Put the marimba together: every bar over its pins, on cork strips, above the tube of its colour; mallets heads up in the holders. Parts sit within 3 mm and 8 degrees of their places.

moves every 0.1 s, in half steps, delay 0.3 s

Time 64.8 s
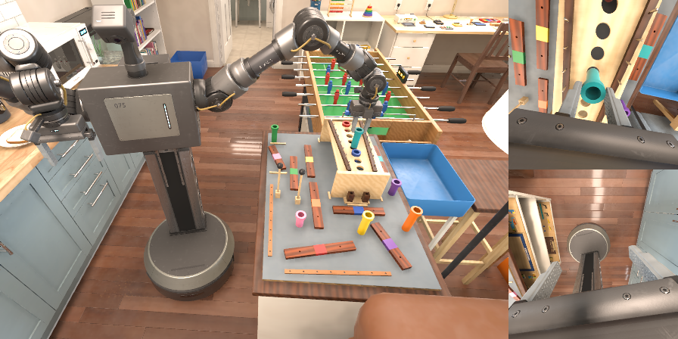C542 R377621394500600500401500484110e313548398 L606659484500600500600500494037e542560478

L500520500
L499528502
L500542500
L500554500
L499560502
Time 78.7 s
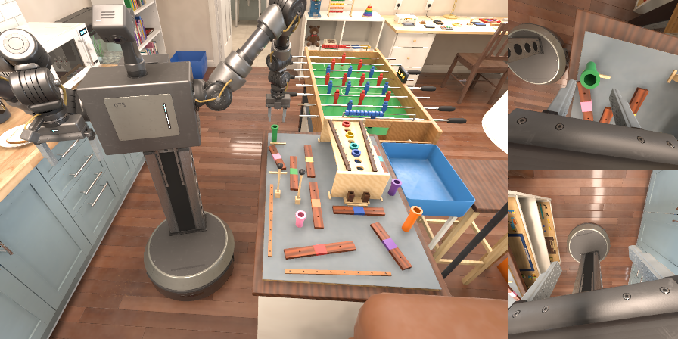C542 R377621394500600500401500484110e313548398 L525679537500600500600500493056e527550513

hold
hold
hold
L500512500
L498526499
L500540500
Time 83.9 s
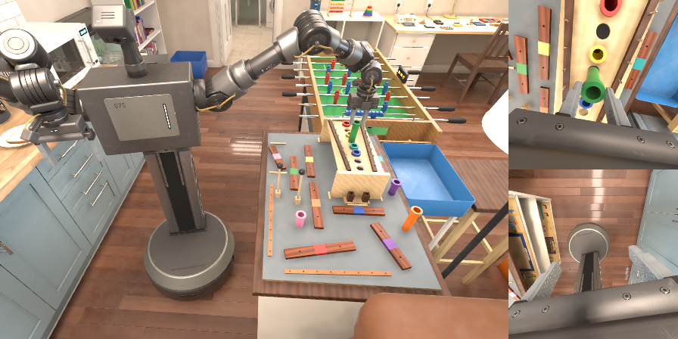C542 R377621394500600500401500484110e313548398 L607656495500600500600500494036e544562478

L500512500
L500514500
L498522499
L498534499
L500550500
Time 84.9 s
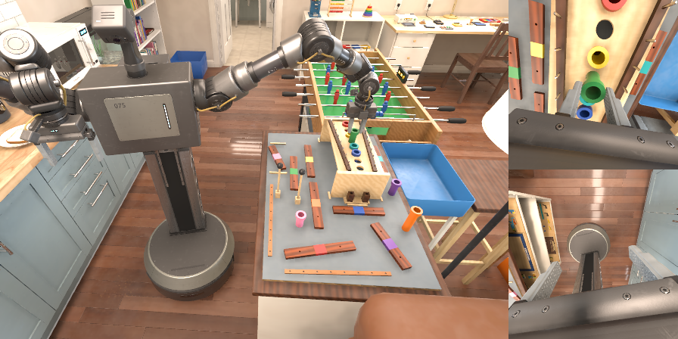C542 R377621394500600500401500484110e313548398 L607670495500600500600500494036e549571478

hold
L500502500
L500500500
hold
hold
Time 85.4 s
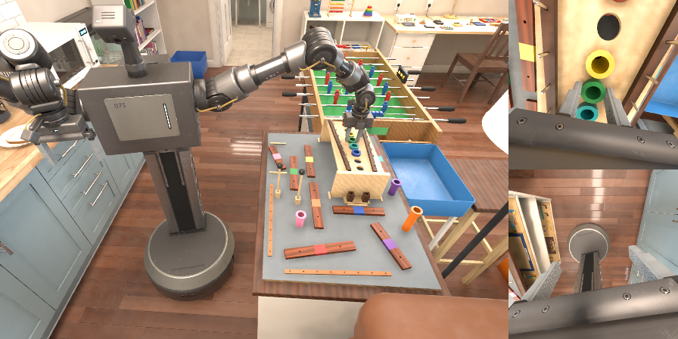C542 R377621394500600500401500484110e313548398 L607678495500600500600500493036e551574478

L500500500500500500511
hold
hold
hold
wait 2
L498492499
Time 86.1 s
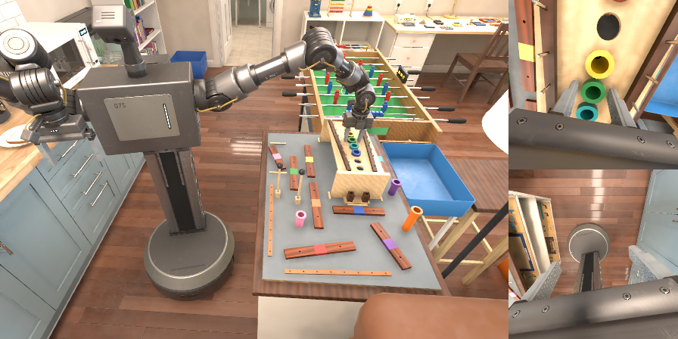C542 R377621394500600500401500484110e313548398 L607679495500600500600500494047e551575478

L498480499
L500456500500500500509
L499432502e480464496
L487422486500504500500
L469428460500510500500
L453450433500516500500
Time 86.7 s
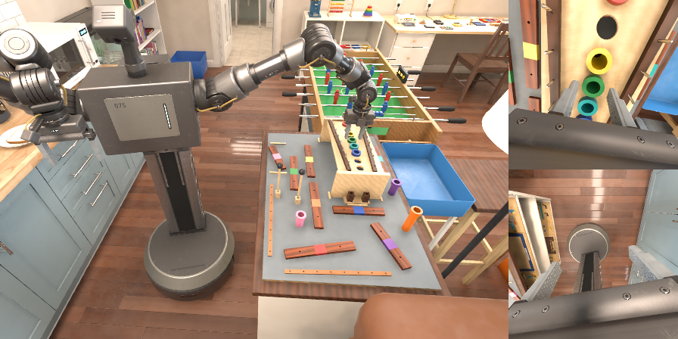C542 R377621394500600500401500484110e313548398 L607673495500600500600500493047e550572478

L439478416500522500500
L434496409500524500500e461468419
L434502409500522500500e459474418
L440502419499520502500e461480430
L450502433499518502500e466484447
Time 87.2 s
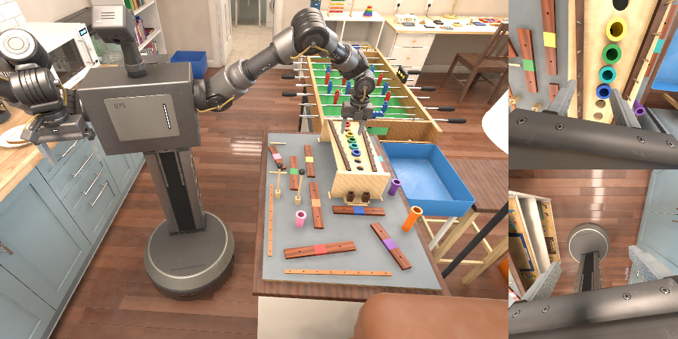C542 R377621394500600500401500484110e314548398 L595660478501600500598499479056e538557463

L459500445499514502500e473482471
L465502448500512500500e476462528
L454502435500516500500e476450571
L441500421500520500500e480458573
L432496412500524500500e484472546
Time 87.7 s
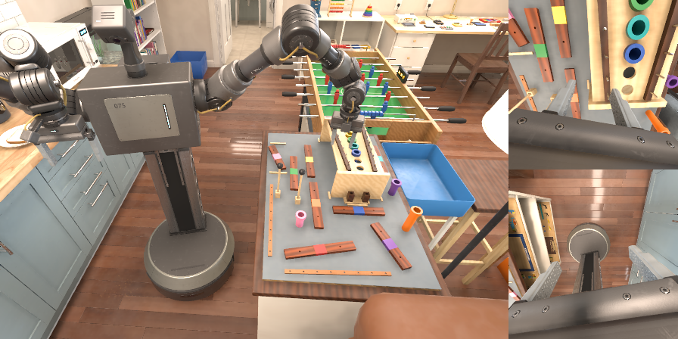C542 R377621394500600500401500484110e313548398 L582661461500600500594500465056e529551454

L431498409502524501500e491486520
L433502406502522501500e498496508
L437504408500522500500e505504503
L436502409500522500500e512510500
L433502410499524502500e518518492
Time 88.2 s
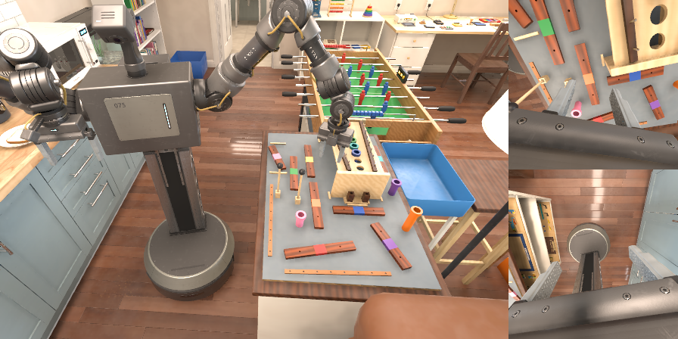C542 R377621394500600500401500484110e313548398 L566661439500600500585500447056e526544464

L435512411499522502500e526528482
L437524412500522500500e533540470
L443548421500520500500e543558460
L453570433500516500500e552576456
L470588456499510502500e551584457
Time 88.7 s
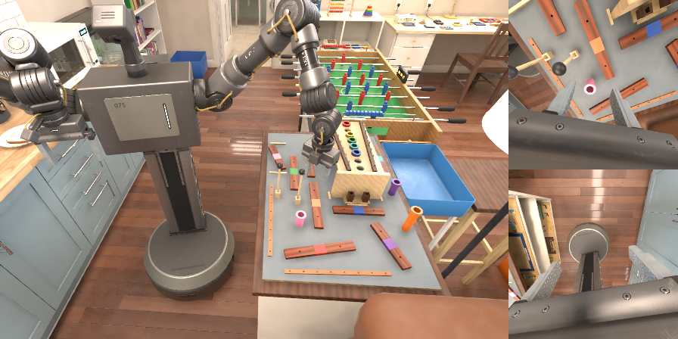C542 R377621394500600500401500484110e313548398 L549664416500600500572500431056e531550461

L483590477497506501500e537572459
L491574491e521552466
L495548497e512532479
L497522498e506518490
L500506500500500500500
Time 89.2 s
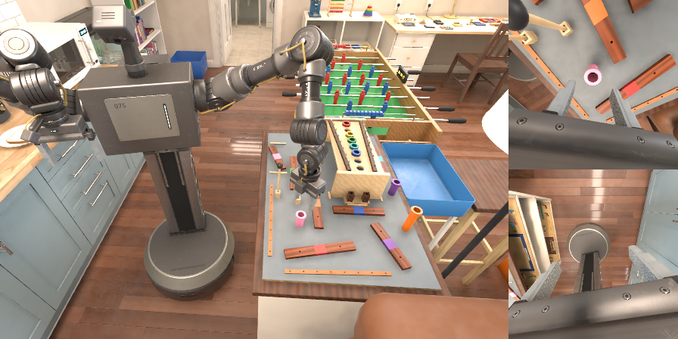C542 R377621394500600500401500484110e313548398 L542684406500600500566500425056e541568449

hold
hold
L499512502
L499526502
L499540502
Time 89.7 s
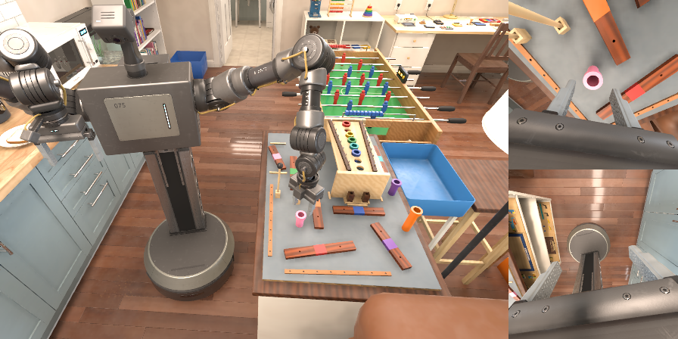C542 R377621394500600500401500484110e313548398 L541687406500600500566500425056e542570448

L502544501
L502538501
L500526500
hold
hold
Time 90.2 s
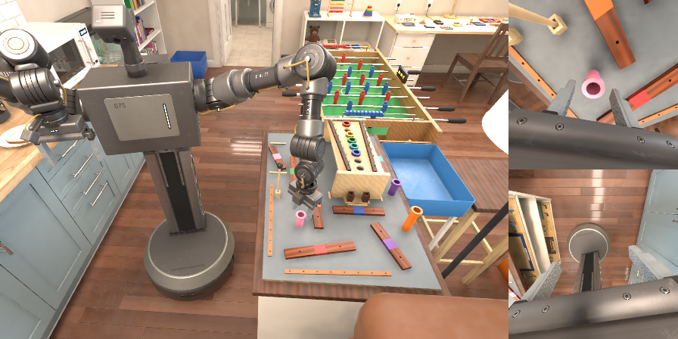C542 R377621394500600500401500484110e313548398 L541696406500600500566500425056e543576445

hold
L500500500500500500475
hold
hold
hold
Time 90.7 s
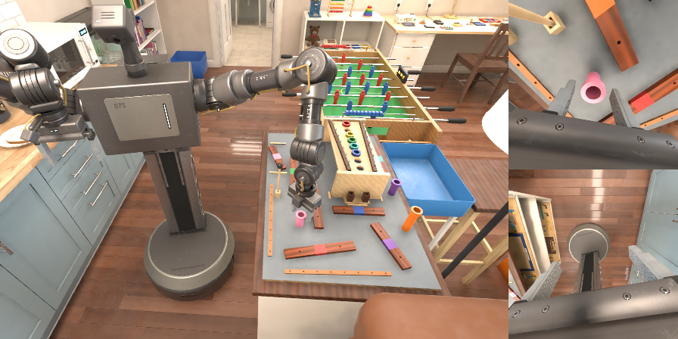C542 R377621394500600500401500484110e313548398 L541697406500600500566500425056e544577444

hold
hold
L499492502500500500493
L499480502500500500504
L500458500
L500434500
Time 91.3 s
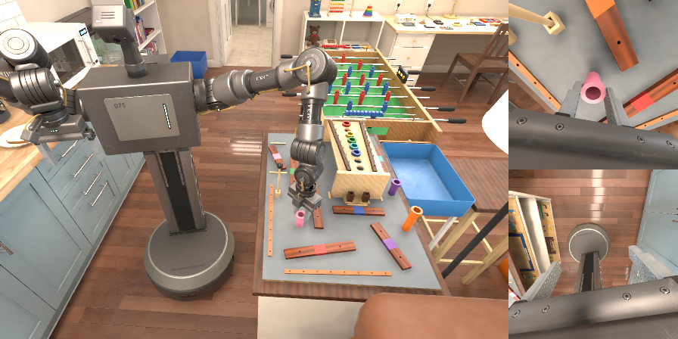C542 R377621394500600500401500484110e313548398 L541697406500600500566500425037e544577444

L504410505
L510398510500496500500
L530404524500488500500
L557426541502478501500e495462566
L580450558502472501500e503480568
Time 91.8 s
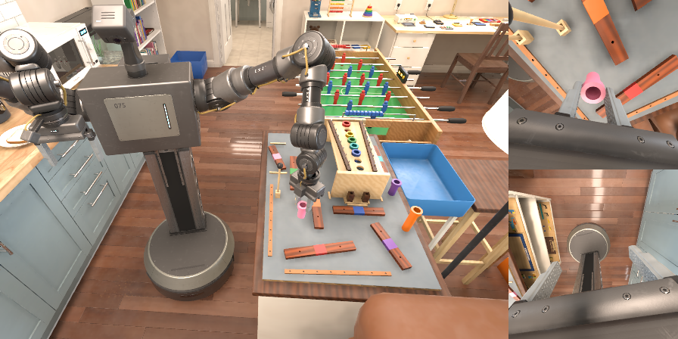C542 R377621394500600500401500484110e313548398 L542682406500600500566500425037e542569450

L589466566500468500500
L591474567501468498500
L593474568501466498500
L591474567501466498500
L589474566501468498500
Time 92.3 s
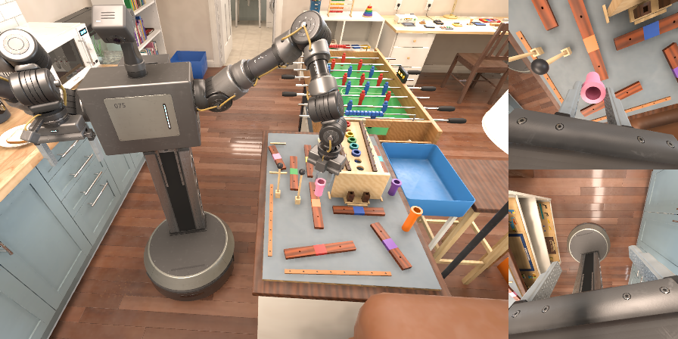C542 R377621394500600500401500484110e313548398 L559666419499600499581500441037e542561468

L591474567503468499500
L593474568500466500500
L591474567500466500500
L589474566501468498500
L581490561501472498500
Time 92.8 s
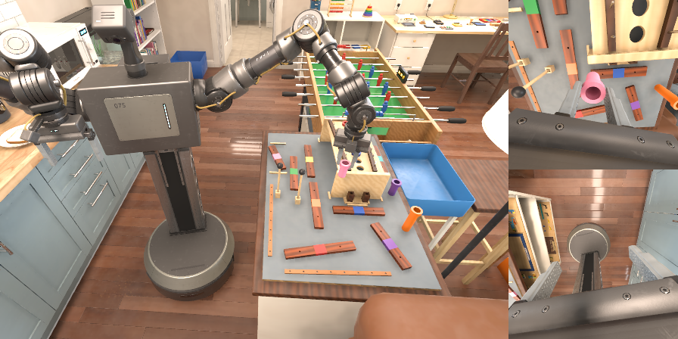C542 R377621394500600500401500484110e313548398 L585659438499600500596500471037e544563481

L562524546501478498500
L539546529501484498500
L519546511
L506532501e507514495
Le501502494
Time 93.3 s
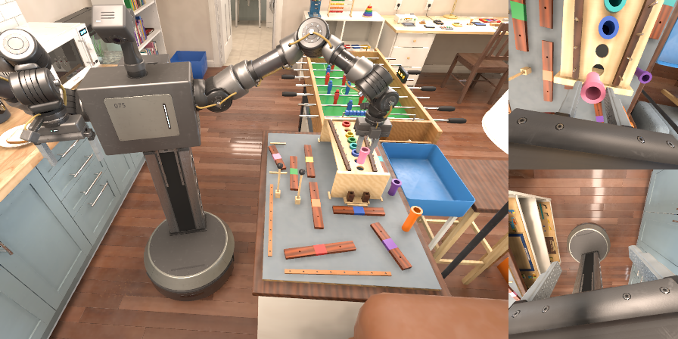C542 R377621394500600500401500484110e313548398 L602659450500600500600500492037e547567482

hold
hold
hold
L501506503
L501512503
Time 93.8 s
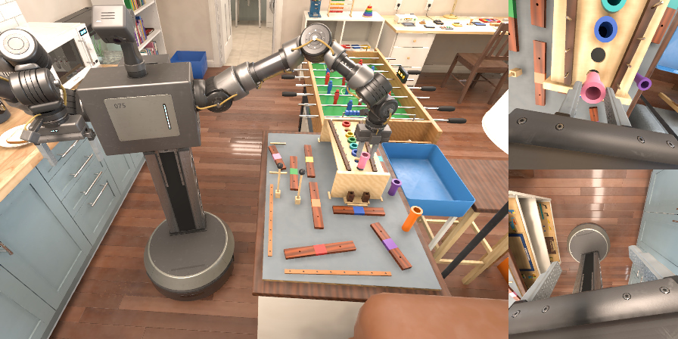C542 R377621394500600500401500484110e313548398 L604664451500600500600500494037e550571481

L499514502
L498512499
L498520499
L500530500
L500542500
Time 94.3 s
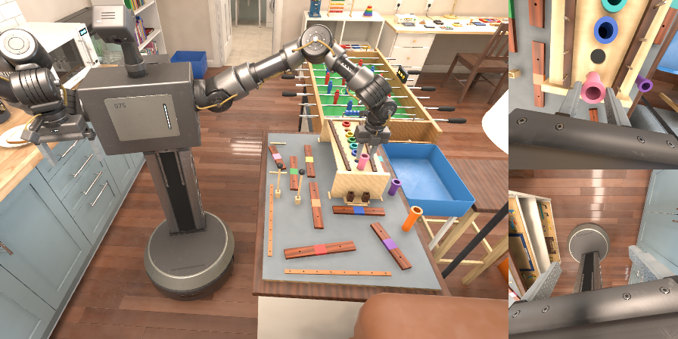C542 R377621394500600500401500484110e313548398 L604667451500600500600500494037e550573482

L500550500
L499542502
L500528500
L500512500
hold
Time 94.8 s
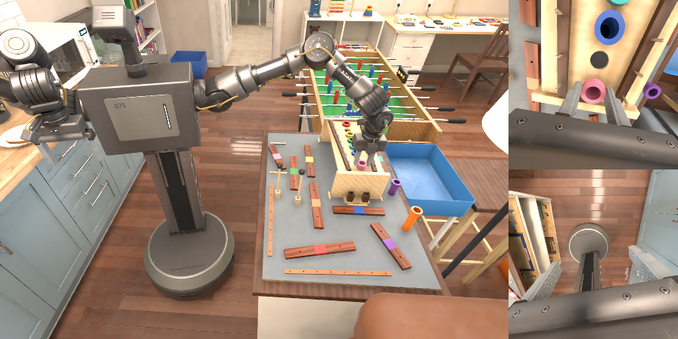C542 R377621394500600500401500484110e313548398 L604677451500600500600500493037e553579482

hold
hold
L500500500500500500510
hold
hold
hold
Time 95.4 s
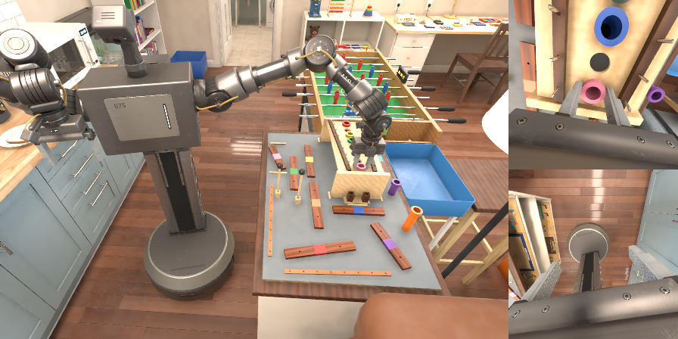C542 R377621394500600500401500484110e313548398 L604679451500600500600500493037e554580482

L498498499
L498486499
L500470500500500500485
L500444500
L496422500
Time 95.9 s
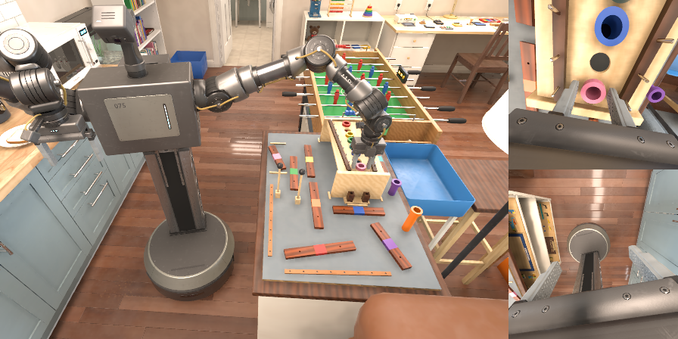C542 R377621394500600500401500484110e313548398 L604678451500600500600500493047e553580482

L481408494
L460414485
L433444472
L410480464e476462523
L397504459e483474523
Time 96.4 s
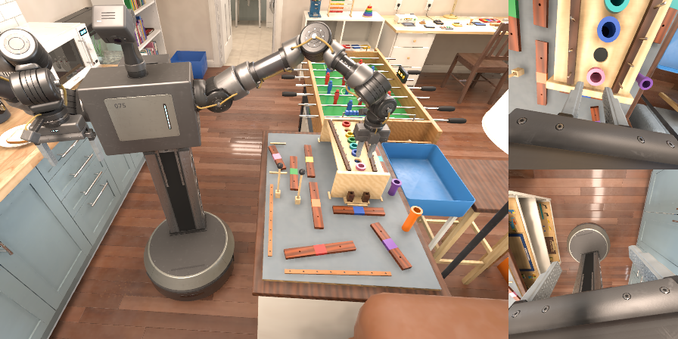C542 R377621394500600500401500484110e314548398 L602661450500600500600500494032e549571482

L395510458
L395512458
L395510458
L394510457
L396510456
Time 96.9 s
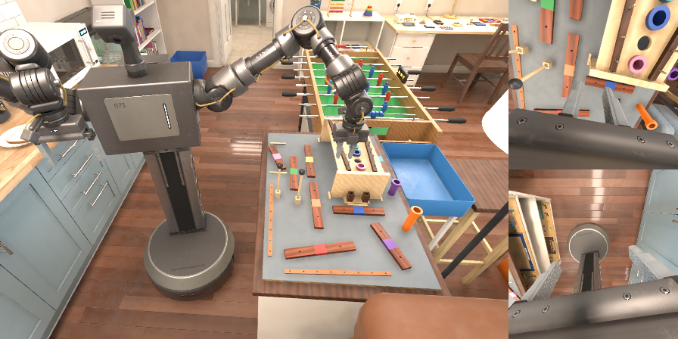C542 R377621394500600500401500484110e313548398 L578658441501600500600499494032e543562488

L396512456e496492470
L395512458
L395510458
L395512458
L396520456
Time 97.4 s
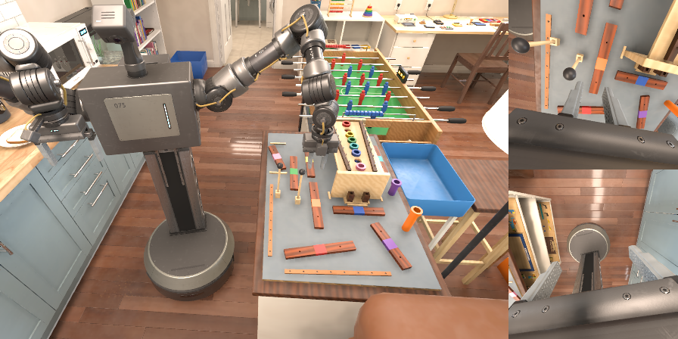C542 R377621394500600500401500484110e314548398 L548661429501600500600499494032e542559483

L402532459
L411554462
L426574468
L448592478
L468604487
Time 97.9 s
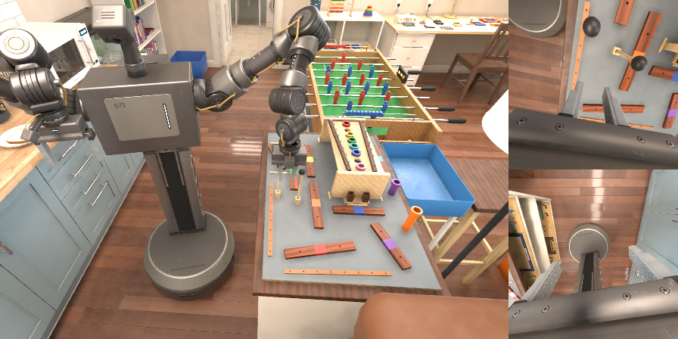C542 R377621394500600500401500484110e314548398 L523668419501600500600499493032e540559464

L488606493
L497600498499500502500
L500576500
L500546500
L500520500
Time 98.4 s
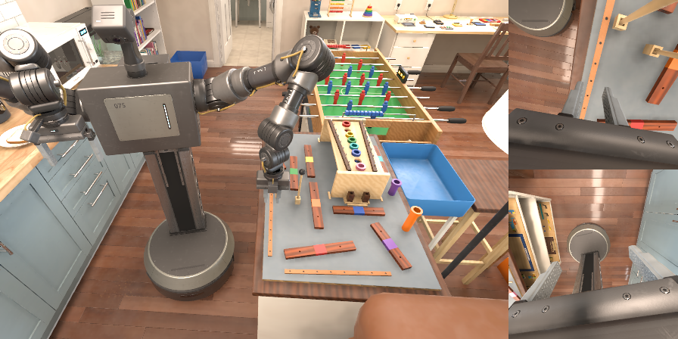C542 R377621394500600500401500484110e313548398 L515691416500600500600500493032e541570445

L500506500
hold
hold
hold
L500512500
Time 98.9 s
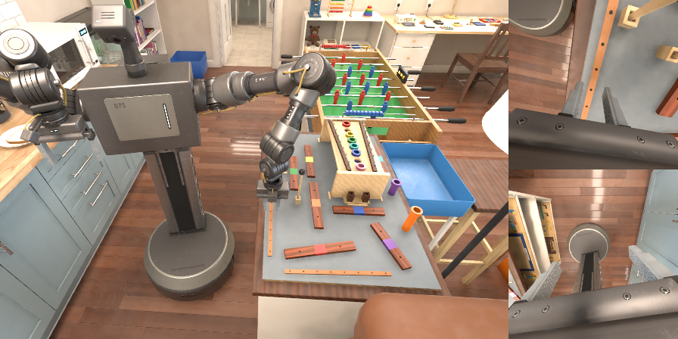C542 R377621394500600500401500484110e313548398 L515699416500600500600500493032e543579440

L500528500
L502540501
L502546501
L500538500
L500526500
hold
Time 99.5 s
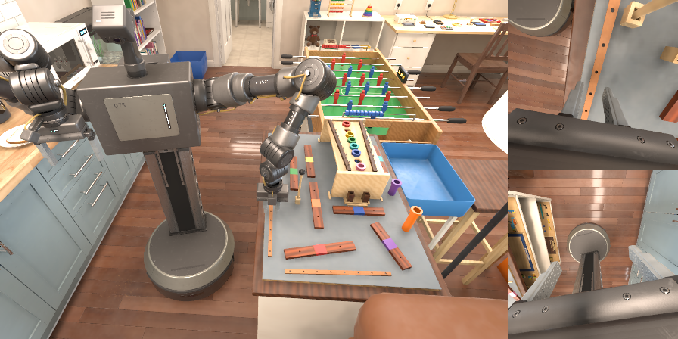C542 R377621394500600500401500484110e313548398 L515704416500600500600500493032e543583437

L500502500
hold
L500500500500502500476
hold
L500500500500500500500
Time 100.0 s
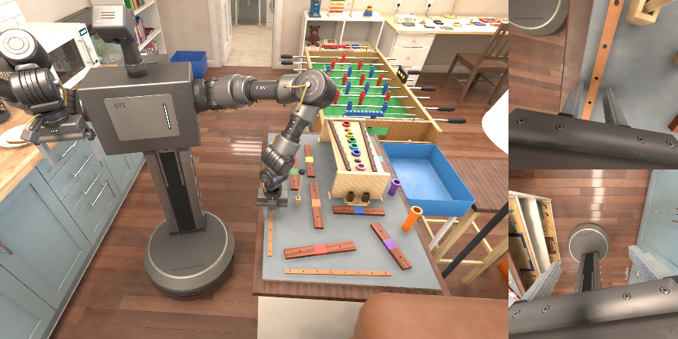C542 R377621394500600500401500484110e313548398 L515710416500600500600500493032e543588435

hold
hold
hold
L500492500
L500480500
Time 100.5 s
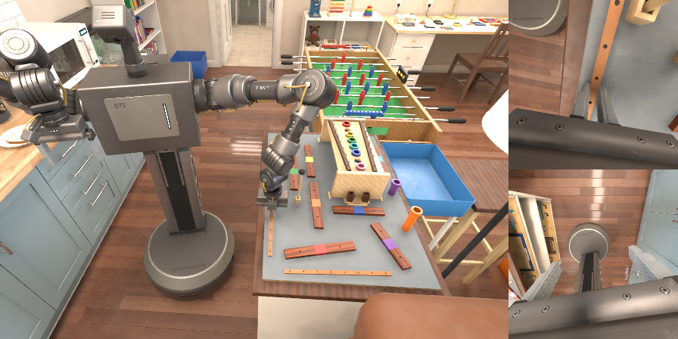C542 R377621394500600500401500484110e313548398 L515710416500600500600500493013e543588435

L500458500
L499432502
L499410502e487424541
L497394501
L498386499
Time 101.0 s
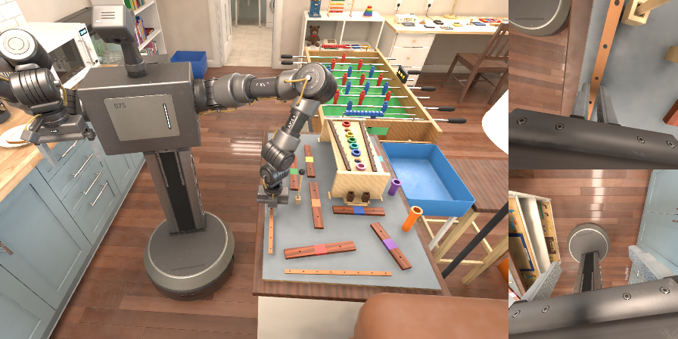C542 R377621394500600500401500484110e313548398 L515704416500600500600500493013e543585437

L500382500
L503384502
L506384506e483442580
L523406524e506474592
L551442551e524504605
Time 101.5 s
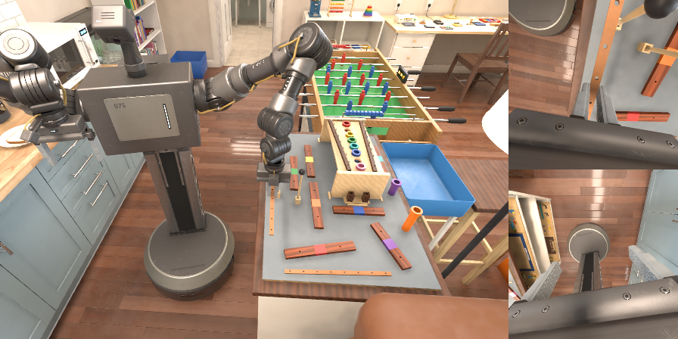C542 R377621394500600500401500484110e313548398 L515673416500600499600500493013e538560455

L575476571502498501500
L583494581
L584504583501496498500
L582506582
L581504584
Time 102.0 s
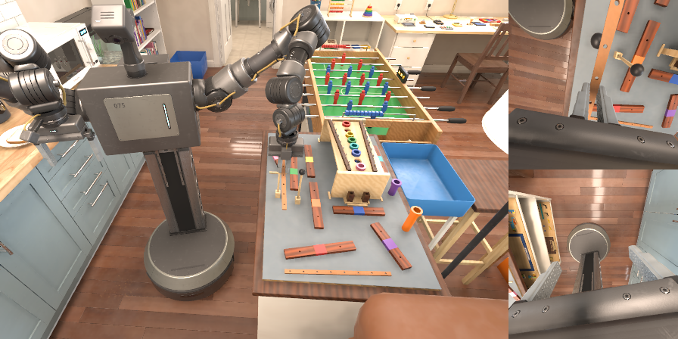C542 R377621394500600500401500484110e313548397 L526659427499600500600501494013e542559477

L582502582501498498500e485508581
L586504584
L586504584501498498500
L588504585501498498500
L587504587503496499500
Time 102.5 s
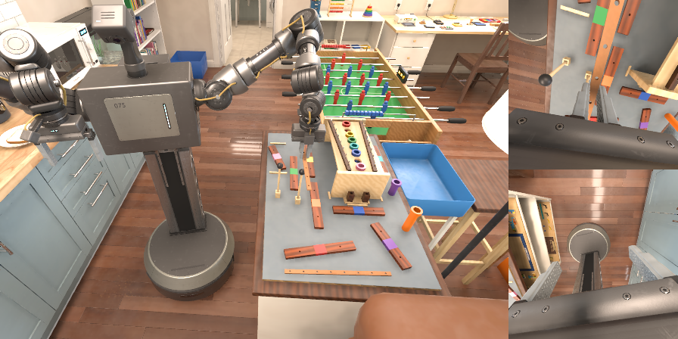C542 R377621394500600500401500484110e313548398 L547660447499600499600501496013e544567503

L585502586
L584502583502498497500
L586502584
L586502584501498498500
L583506581
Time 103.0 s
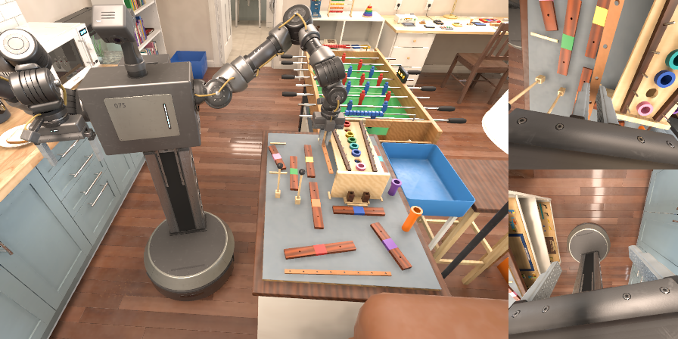C542 R377621394500600500401500484110e313548398 L569661469499600500600501498013e539567516

L576516574501498498500
L556524556
L528530527
L508526507
L500514500
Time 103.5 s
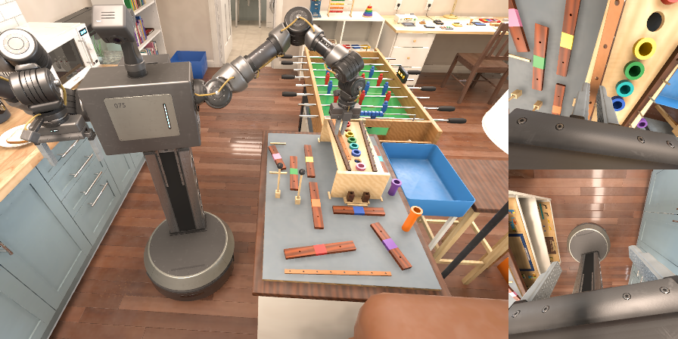C542 R377621394500600500401500484110e313548398 L590665489499600499600501500013e540570519

hold
hold
hold
L500502500503498499500
L498504499504498500500
L498506499504498500500
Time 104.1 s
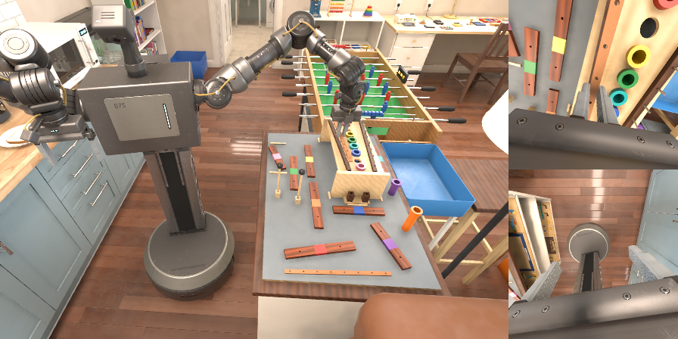C542 R377621394500600500401500484110e313548398 L591668490500600500600500500013e541572519

L500508500504498500500
L499510502
L499514502
L500518500
L500522500
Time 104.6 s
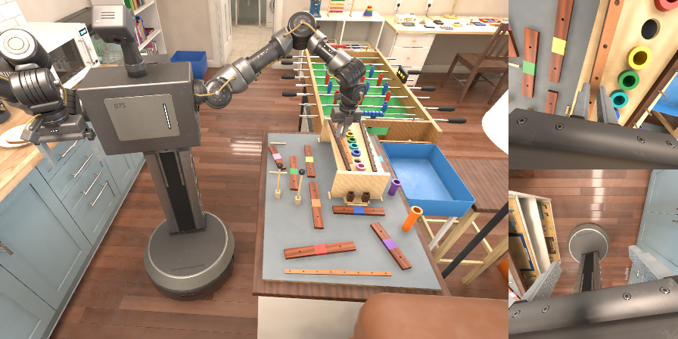C542 R377621394500600500401500484110e313548398 L591669490500600503600500501013e542572517

L500524500
L500522500
L500512500
hold
L500500500502500501500
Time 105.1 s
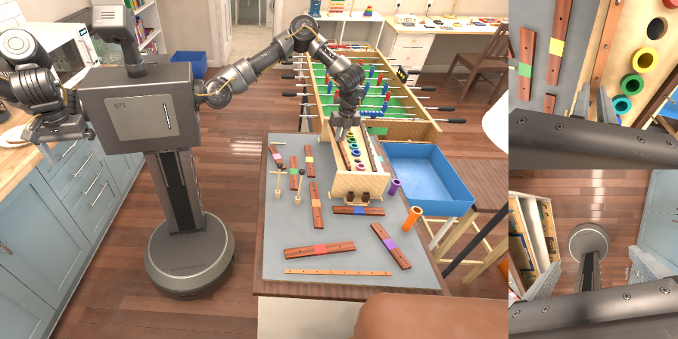C542 R377621394500600500401500484110e313548398 L591674490500600503600500501013e544575517

hold
hold
L499502502500500500511
hold
hold
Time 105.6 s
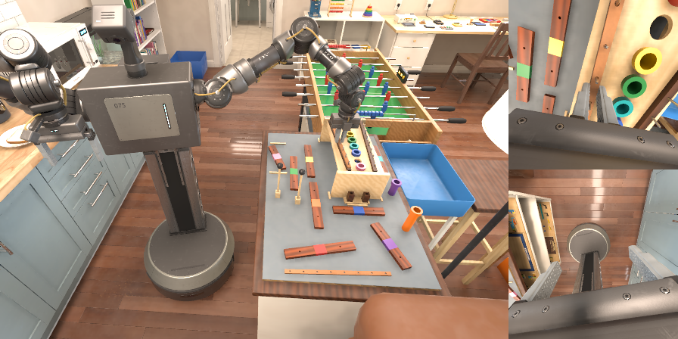C542 R377621394500600500401500484110e313548398 L591676490499600503600501501013e544576517

hold
hold
hold
hold
hold
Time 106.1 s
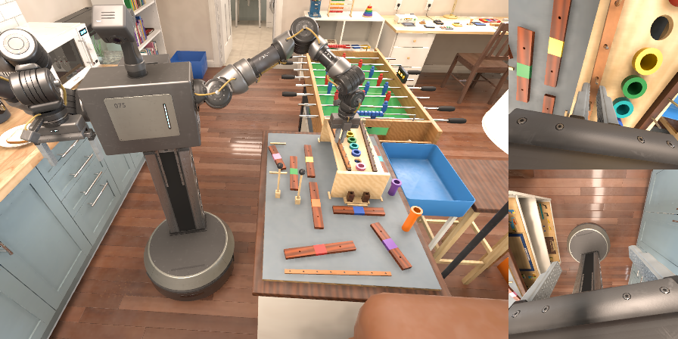C542 R377621394500600500401500484110e313548398 L591676490499600503600501501023e544576517

L498494499
L498486499
L500472500
L500456500
L500442500
L498438499
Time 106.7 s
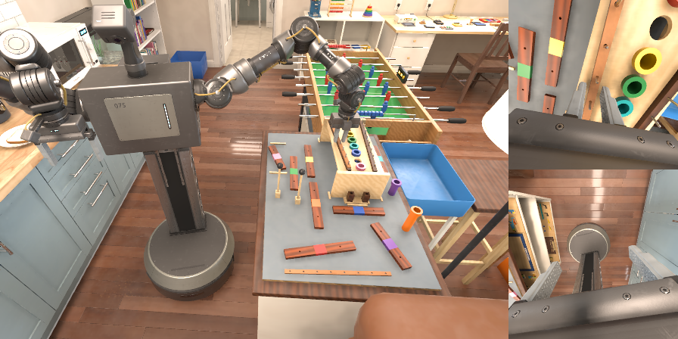C542 R377621394500600500401500484110e313548398 L591675490499600503600501501024e544575517

L500444500
L500462500
L500478500
hold
hold
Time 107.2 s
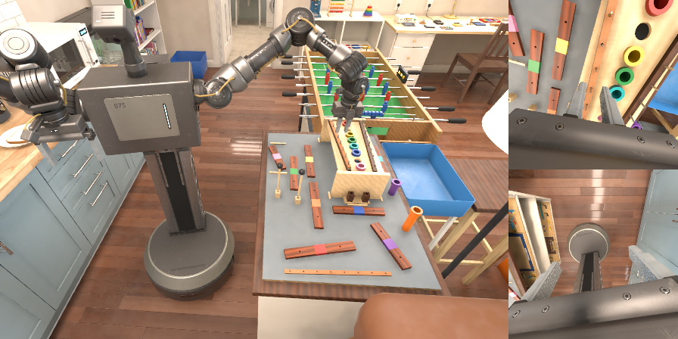C542 R377621394500600500401500484110e313548398 L591660490500600503600500501024e539567516

hold
hold
B503500501
B511500504
B524500508
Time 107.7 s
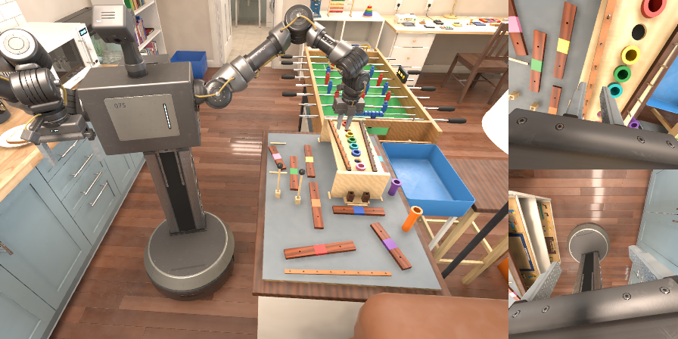C542 R377621394500600500401500484110e313548398 L591659490499600503600501501024e539566516

B536500512
B545501516
B554501520
B560501521
L502500501 B563501520
